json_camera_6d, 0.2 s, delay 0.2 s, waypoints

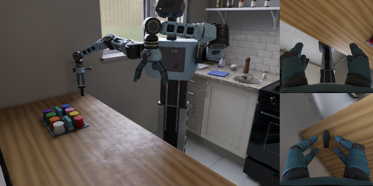R -477 -84 1743, 0 94 35, 23 34 -91, 41, tips 19 -29 131, 19 29 131, -19 29 131, -19 -29 131. L 48 -60 928, 1 94 35, -93 -12 34, 112, tips 19 66 131, 19 -66 131, -19 -66 131, -19 66 131. Base. Camera 648, 0 -94 -35
{"right": {"position": [-0.477, -0.084, 1.743], "rotation": [0.972, -0.086, 0.218, 0.234, 0.337, -0.912], "gripper": 0.041, "thumb": [0.019, -0.029, 0.131], "index": [0.019, 0.029, 0.131], "middle": [-0.019, 0.029, 0.131], "ring": [-0.019, -0.029, 0.131]}, "left": {"position": [0.048, -0.060, 0.928], "rotation": [-0.366, 0.331, -0.870, -0.931, -0.124, 0.344], "gripper": 0.112, "thumb": [0.019, 0.066, 0.131], "index": [0.019, -0.066, 0.131], "middle": [-0.019, -0.066, 0.131], "ring": [-0.019, 0.066, 0.131]}, "base": [0.000, 0.000, 0.000]}

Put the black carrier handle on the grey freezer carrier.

{"right": {"position": [-0.476, -0.060, 1.753], "rotation": [0.976, -0.080, 0.204, 0.219, 0.339, -0.915], "gripper": 0.030, "thumb": [0.019, -0.024, 0.131], "index": [0.019, 0.024, 0.131], "middle": [-0.019, 0.024, 0.131], "ring": [-0.019, -0.024, 0.131]}, "left": {"position": [0.049, -0.061, 0.928], "rotation": [-0.366, 0.330, -0.870, -0.931, -0.124, 0.344], "gripper": 0.112, "thumb": [0.019, 0.066, 0.131], "index": [0.019, -0.066, 0.131], "middle": [-0.019, -0.066, 0.131], "ring": [-0.019, 0.066, 0.131]}, "base": [0.000, 0.000, 0.000]}
